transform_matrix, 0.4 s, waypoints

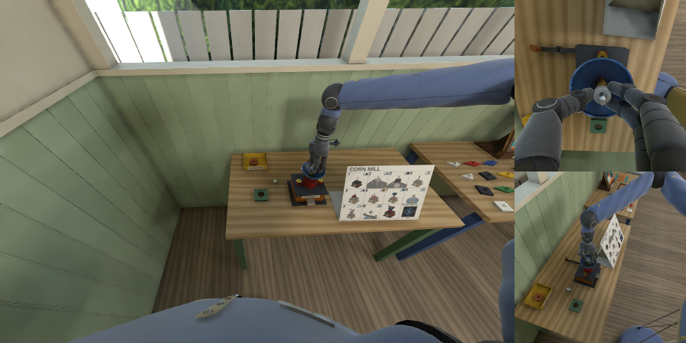R 771 -215 986, -1 -2 -100, -99 -16 1, 19, tips 0 -21 176, 15 21 178, -15 20 177. Base. Camera 137 2 1614, 67 8 -74, 11 -99 0
matrix: 0.161 -0.987 -0.007 0.771 -0.987 -0.161 -0.021 -0.215 0.020 0.011 -1.000 0.986; gripper: 0.019; thumb: 0.000 -0.021 0.176; index: 0.015 0.021 0.178; middle: -0.015 0.020 0.177
base: 0.000 0.000 0.000

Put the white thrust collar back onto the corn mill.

matrix: 0.161 -0.987 -0.007 0.771 -0.987 -0.161 -0.021 -0.216 0.020 0.010 -1.000 0.989; gripper: 0.023; thumb: 0.000 -0.023 0.176; index: 0.015 0.024 0.178; middle: -0.015 0.023 0.178
